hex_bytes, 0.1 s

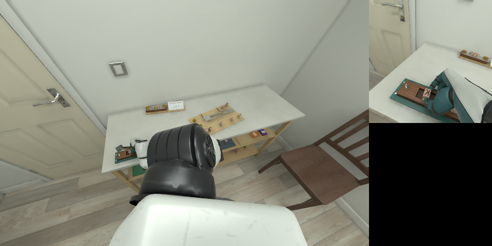R -322 683 361, -45 88 -12, -31 -3 95, 9, tips 14 30 124, 15 63 125, 7 44 65, -10 42 58, -22 41 53. Base. Head -85 49. Camera 720, 0 76 65, 100 0 0

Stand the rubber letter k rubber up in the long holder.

800800800800800800EBF8007E08067FC824807800800800800800800800800800800800800800800
